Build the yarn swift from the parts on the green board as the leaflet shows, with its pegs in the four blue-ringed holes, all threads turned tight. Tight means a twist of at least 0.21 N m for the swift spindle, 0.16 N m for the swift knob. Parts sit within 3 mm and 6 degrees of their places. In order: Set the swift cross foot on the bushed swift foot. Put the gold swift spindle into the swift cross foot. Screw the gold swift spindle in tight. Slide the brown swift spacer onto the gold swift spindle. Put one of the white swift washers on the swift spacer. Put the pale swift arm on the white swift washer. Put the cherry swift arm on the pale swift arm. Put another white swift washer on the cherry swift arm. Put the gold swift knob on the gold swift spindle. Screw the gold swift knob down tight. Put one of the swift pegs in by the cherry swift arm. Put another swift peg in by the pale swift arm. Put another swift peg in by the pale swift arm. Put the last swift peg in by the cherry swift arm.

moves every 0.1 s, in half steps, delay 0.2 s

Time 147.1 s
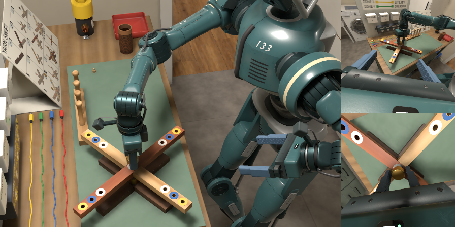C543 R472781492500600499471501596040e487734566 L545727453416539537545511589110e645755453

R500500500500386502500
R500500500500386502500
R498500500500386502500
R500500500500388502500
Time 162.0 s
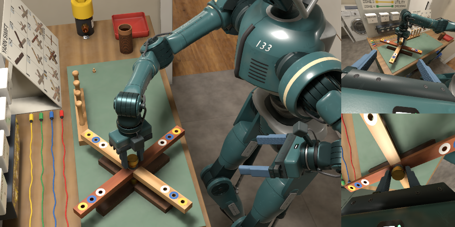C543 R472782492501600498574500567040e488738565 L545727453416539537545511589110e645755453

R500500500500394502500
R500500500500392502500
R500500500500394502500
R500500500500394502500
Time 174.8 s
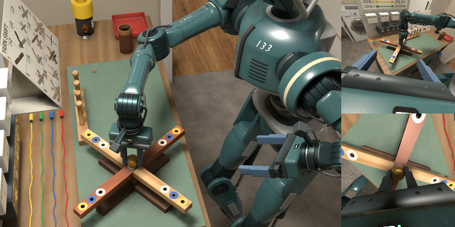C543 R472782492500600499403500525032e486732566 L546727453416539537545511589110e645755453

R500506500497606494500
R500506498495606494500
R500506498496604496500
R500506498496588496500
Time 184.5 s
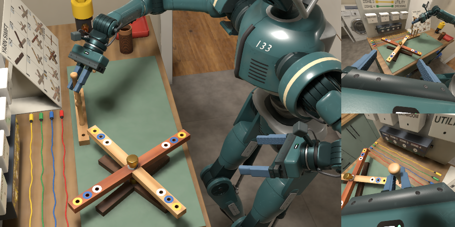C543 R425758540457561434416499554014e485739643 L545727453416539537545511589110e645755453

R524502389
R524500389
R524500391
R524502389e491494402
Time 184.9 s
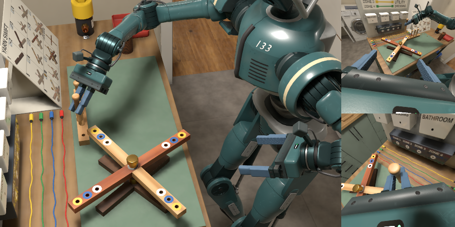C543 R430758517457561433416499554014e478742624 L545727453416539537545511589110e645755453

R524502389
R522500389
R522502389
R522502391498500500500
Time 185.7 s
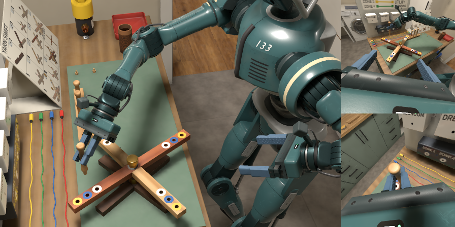C543 R440760470457561433416500554014e481739580 L545727453416539537545511589110e645755453

R499532490
R500520498
hold
R498502502
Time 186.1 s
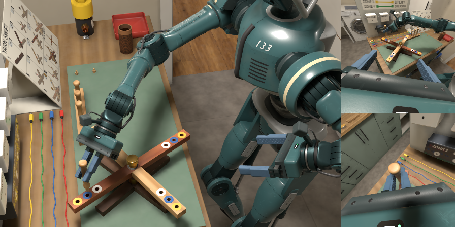C543 R441766463457560433416500554014e485740571 L545727453416539537545511589110e645755453

R498500502500500498500
hold
hold
R496508500502500500500
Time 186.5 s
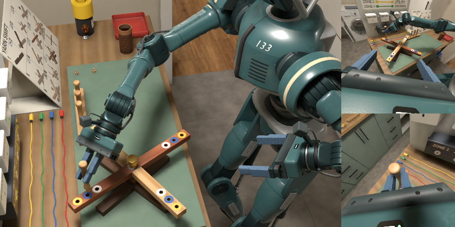C543 R441767463457561433416501554014e485741571 L545727453416539537545511589110e645755453

R494516499504498500500
R494518499
R496518498
R498516498
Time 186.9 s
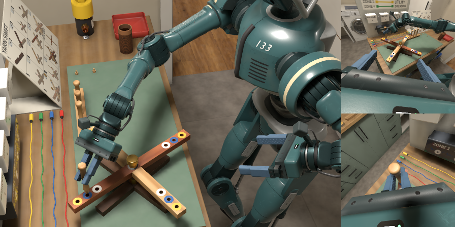C543 R440769463458562434415500553014e485741571 L545727453416539537545511589110e645755453

R500514498
R502508502
R506504503
R504500504
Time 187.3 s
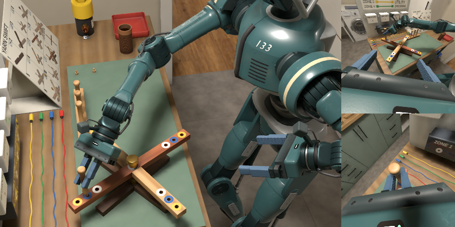C543 R440772463458562434415500553014e486742570 L546727453416539537545511589110e645755453

hold
R498502500
R498502498
R498502498
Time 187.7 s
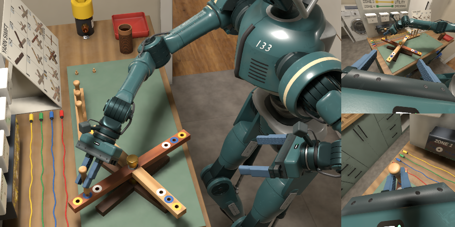C543 R440772463458562434415500553014e486742571 L545727453416539537545511589110e645755453

hold
hold
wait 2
R506506495498502502500
R511512491
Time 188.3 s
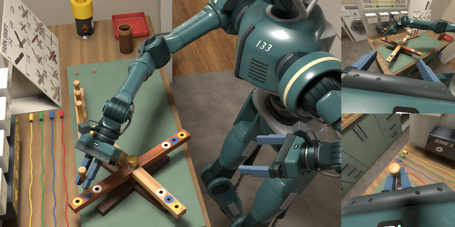C543 R440773463458562434415500553014e486742571 L546727453416539537545511589110e645755453

R517510486498502502500
R518502484
R515500486
R509502491
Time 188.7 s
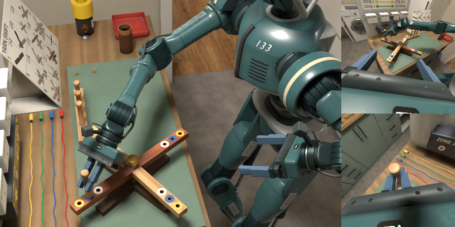C543 R442774462457561434416499554014e487744570 L545727453416539537545511589110e645755453

R504500496
hold
hold
R500500500
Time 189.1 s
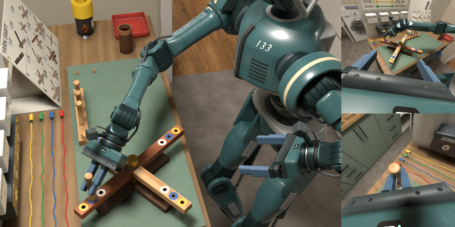C543 R444774459456561434416499555014e488744568 L545727453416539537545511589110e645755453

R498504502
R496508502
R496508502
R498506502
hold
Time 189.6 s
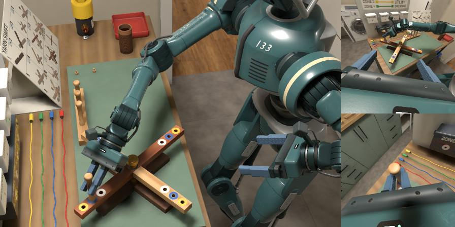C543 R444775460456561434416499555014e488744568 L546727453416539537545511589110e645755453

R500502500500500500518
hold
hold
hold
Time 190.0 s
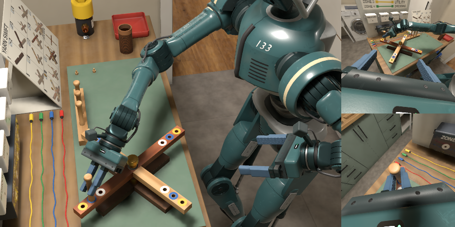C543 R444776460456561434416499555018e488744568 L546727453416539537545511589110e645755453

hold
hold
hold
R510488515
R518474532
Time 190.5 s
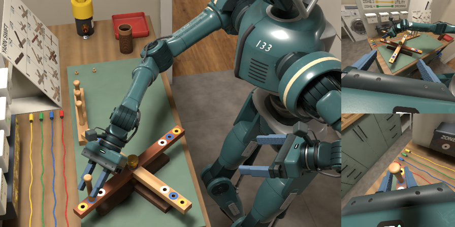C543 R444776460456561434416499555032e488744568 L546727453416539537545511589110e645755453

R521466558
R517466577
R500480595
R483494602
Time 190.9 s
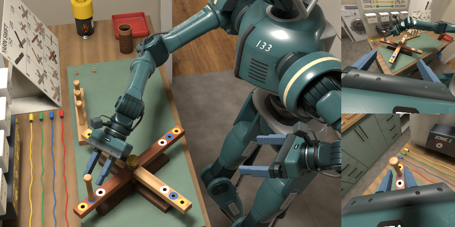C543 R447770468456560433416499555032e484745576 L546727453416539537545511589110e645755453

R476502609
R476502609
R476502609e492494608
R474502610e498488605
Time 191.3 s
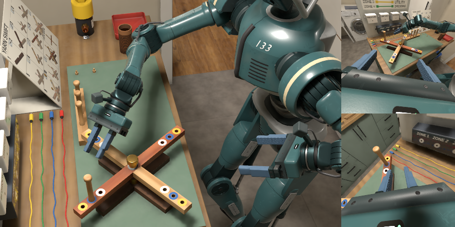C543 R444768490456560433416499555032e479748596 L545727453416539537545511589110e645755453

R472500610e508492604
R474502608e515492599
R474502610
R476502607
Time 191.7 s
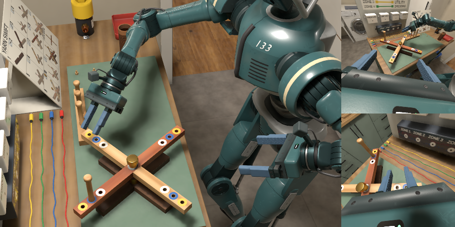C543 R439768513456560433416499555032e479747619 L545727453416539537545511589110e645755453

R476500607
R476502607502498500500
R476502609
R476502607
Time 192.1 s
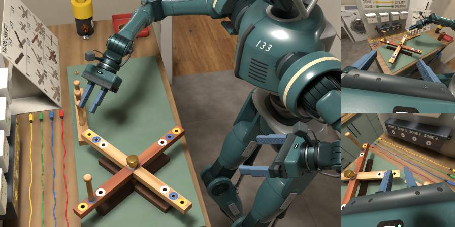C543 R434768536456561434416499554032e484744639 L546727453416539537545511589110e645755453

R476502607
R474502608
R476508605
R477514597
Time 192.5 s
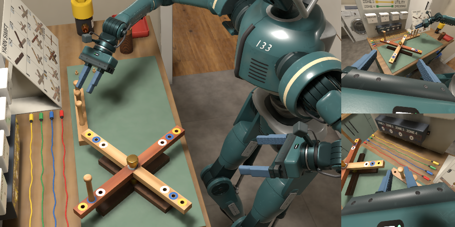C543 R429769559457561434416499554032e493738656 L546727453416539537545511589110e645755453

R479534585
R485554564
R492560539
R496550519
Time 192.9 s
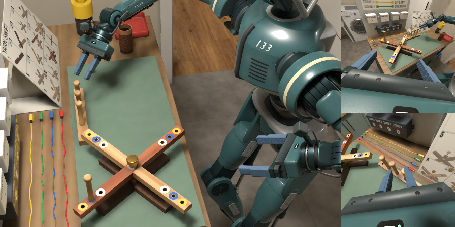C543 R425774578457561433416499554032e502734666 L546727453416539537545511589110e645755453

R499536506
R500522500
R500512500
hold
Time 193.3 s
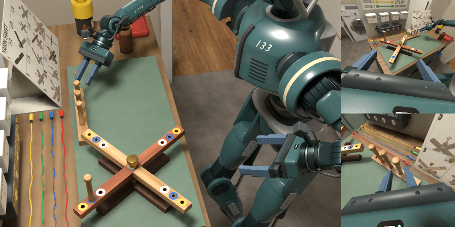C543 R424783582457561434416499554032e503736667 L546727453416539537545511589110e645755453

hold
R500498498
hold
hold
hold
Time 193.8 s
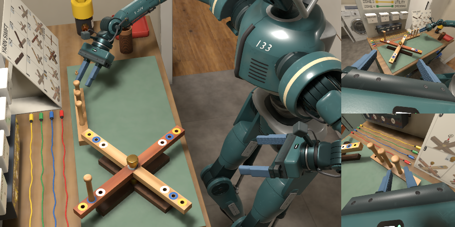C543 R424784582457561434416499554032e503736667 L546727453416539537545511589110e645755453

R493508491500502500500e489500491
R486518479
R481524472
R483526472
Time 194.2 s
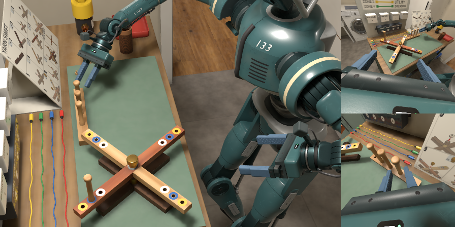C543 R423785581456561434416499554032e503736666 L546727453416539537545511589110e645755453

R485520475
R488516481
R491510489
R495506492
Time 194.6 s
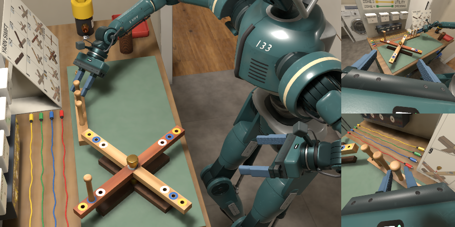C543 R419790575456561434416499554032e498740661 L546727453416539537545511589110e645755453

R498504498
hold
hold
R500500500500500498468
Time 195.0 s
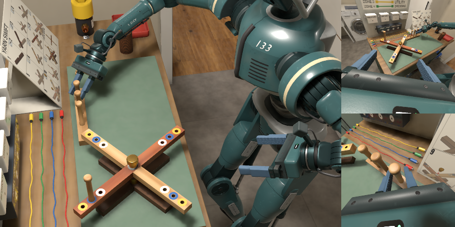C543 R418791574456561434416499554032e497742659 L546727453416539537545511589110e645755453

hold
R500498498500500500500
hold
R500500500
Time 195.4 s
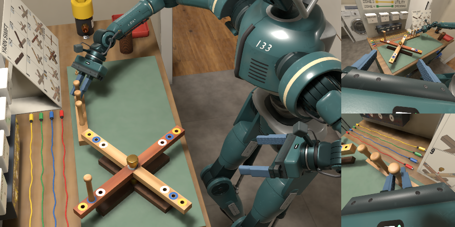C543 R418791574457561434416499554015e497742659 L545727453416539537545511589110e645755453

hold
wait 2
R500482500
R500464500
R500452500
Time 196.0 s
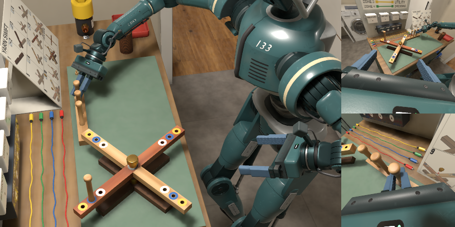C543 R418791574457561434416499554014e497742659 L545727453416539537545511589110e645755453

R502452500
R500448500
R500450500
R500450500
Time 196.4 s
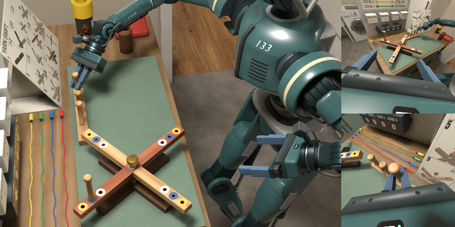C543 R419781574456561434416499555014e497739660 L546727453416539537545511589110e645755453

R502446498
R507432487
R513422468
R523436439
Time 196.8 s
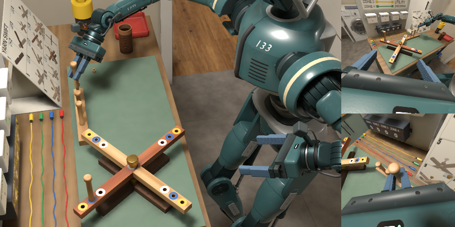C543 R419769574456561434416499555014e497735661 L545727453416539537545511589110e645755453

R533460414
R539484399
R541498397e462510448
R541506397e461510440
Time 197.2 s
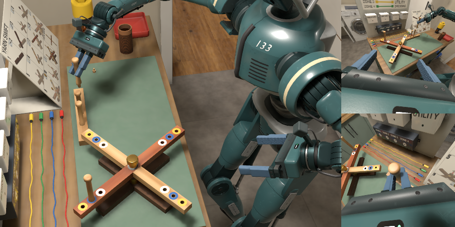C543 R424758560456561434416499555014e493734657 L546727453416539537545511589110e645755453

R539506397
R541504397
R541506397500498500500
R537510401
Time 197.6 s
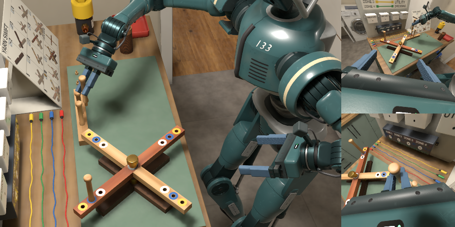C543 R432759538456561434416499555014e485736644 L545727453416539537545511589110e645755453

R534518410
R524528441
R511536473
R503530494
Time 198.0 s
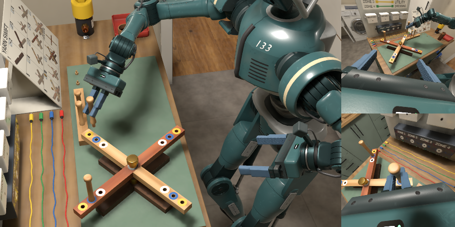C543 R440762518457561434416499554014e479741627 L545727453416539537545511589110e645755453

R502518498
R500508500
hold
hold
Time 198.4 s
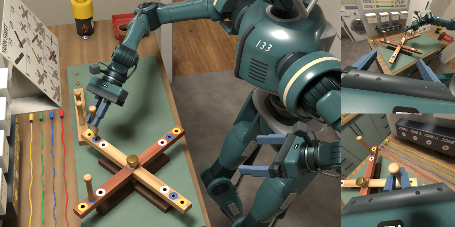C543 R441767516457561434416499554014e479744625 L545727453416539537545511589110e645755453

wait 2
R500506498500500498500
R498512498500502498500
R496516498
R496514500
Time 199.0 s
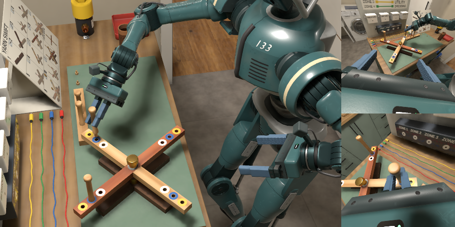C543 R441768516457562434416500554014e479744625 L546727453416539537545511589110e645755453

R498514502
R500512502e500498504
R502508500
R504502496
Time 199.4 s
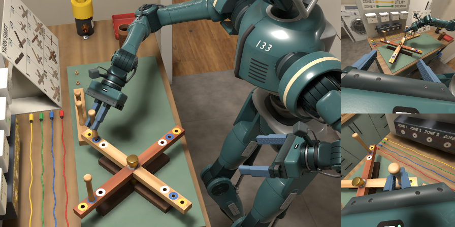C543 R440771516457562434416500555014e480746624 L546727453416539537545511589110e645755453

hold
hold
R500500500
R498502502
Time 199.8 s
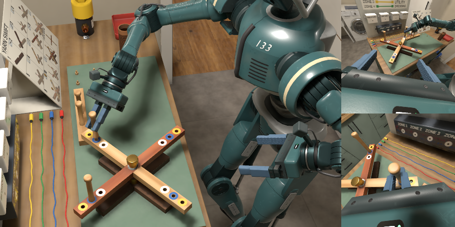C543 R440772515457562434416500555014e479746624 L545727453416539537545511589110e645755453

hold
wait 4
R500508500
R500516500
R502520498
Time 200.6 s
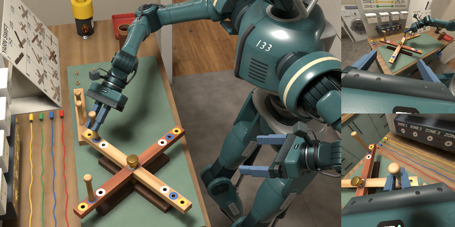C543 R440772516457562434416500555014e480746624 L546727453416539537545511589110e645755453

R500516498
R500508500
R500502500500498502518
hold
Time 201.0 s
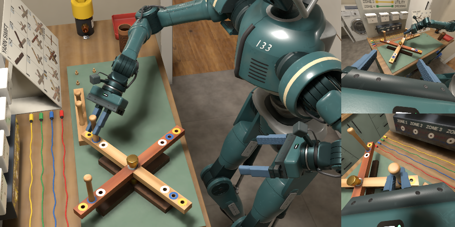C543 R440776515457562434416500555014e480747624 L545727453416539537545511589110e645755453

R500500500500500500500
hold
hold
hold
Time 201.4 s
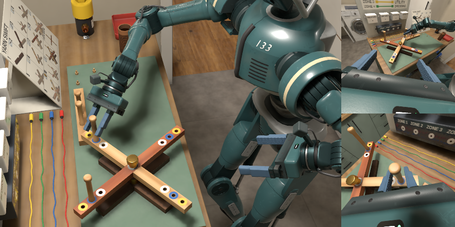C543 R440776515457561434416499554032e480747624 L546727453416539537545511589110e645755453

hold
R510488515
R518474532
R519464558500504500500
R511466577500506500500
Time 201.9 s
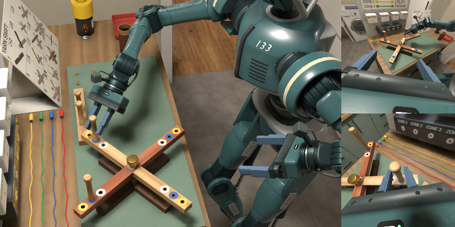C543 R442774517457561434416499554032e480747625 L545727453416539537545511589110e645755453

R488480592500510500500
R467494602500516500500e531476579
R457502605500518500500e534474575
R457502603500518500500e538476570
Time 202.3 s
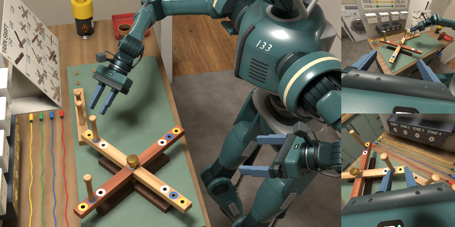C543 R441768534453561436419499559032e484743639 L546727453416539537545511589110e645755453

R459508601500518500500e539478564
R459516597500516500500
R463536583500514500500
R473554561500510502500
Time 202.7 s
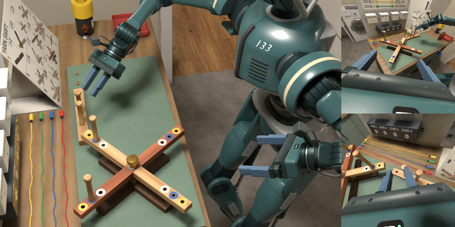C543 R433769556445561443428499569032e492738654 L546727453416539537545511589110e645755453

R484560538500506500500
R492552519500504500500
R497534506
R500522502
